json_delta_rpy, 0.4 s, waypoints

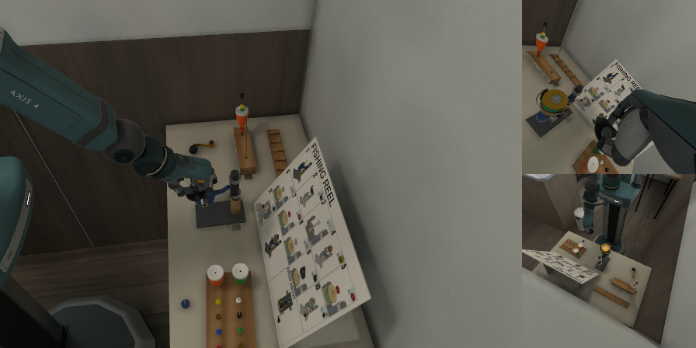R 506 90 266, 0 -1 -100, 98 18 -1, 0, tips 18 35 106, 19 55 108, 7 45 63. Base. Camera 556 -442 973, 11 63 -77, 99 -12 4

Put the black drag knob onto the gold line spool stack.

{"arm": {"position": {"x": 8.6, "y": 100.7, "z": -24.1}, "rotation": {"roll": 0.5, "pitch": -0.1, "yaw": 11.1}, "thumb": {"thumb_x": 1.7, "thumb_y": 12.0, "thumb_z": -6.9}, "index": {"index_x": 2.9, "index_y": -11.8, "index_z": -7.6}, "middle": {"middle_x": 0.0, "middle_y": 0.1, "middle_z": 0.1}}, "base": {"forward": -0.1, "left": 0.0, "turn_left": 0.0}}
